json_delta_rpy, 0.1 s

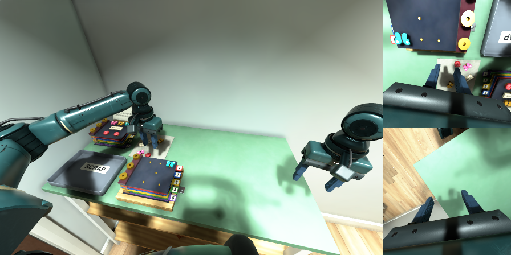R 434 -240 938, 1 0 -100, 16 99 0, 68. L 462 298 913, -1 0 -100, 9 100 -1, 34. Base. Camera 112 24 1311, 76 22 -61, 28 -96 0

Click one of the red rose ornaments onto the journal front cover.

{"left": {"position": {"x": 4.6, "y": 9.3, "z": -9.3}, "rotation": {"roll": 0.1, "pitch": 0.2, "yaw": 10.4}}}
